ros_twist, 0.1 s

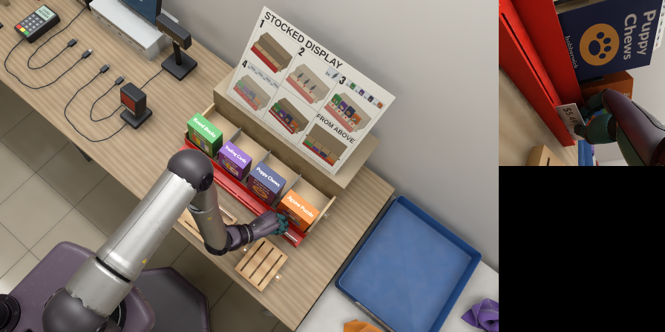R 545 -201 59, 29 -65 -70, 93 2 37, 0, tips 14 40 125, 23 53 125, 7 56 126, -10 43 56, -22 42 51. Base. Camera 229 -215 1322, 31 17 -94, 61 -79 7

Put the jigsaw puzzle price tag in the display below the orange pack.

twist: {linear: {x: 0.003, y: -0.004, z: -0.008}, angular: {x: 0.16, y: -0.23, z: 0.03}}
gripper: {position: 0.000}
thumb: {thumb_x: 0.000, thumb_y: 0.000, thumb_z: 0.000}
index: {index_x: 0.000, index_y: 0.000, index_z: 0.000}
middle: {middle_x: 0.000, middle_y: 0.000, middle_z: 0.000}
ring: {ring_x: 0.000, ring_y: 0.000, ring_z: 0.000}
little: {little_x: 0.000, little_y: 0.000, little_z: 0.000}
cmd_vel: {linear: {x: 0.000, y: 0.000}, angular: {z: 0.00}}
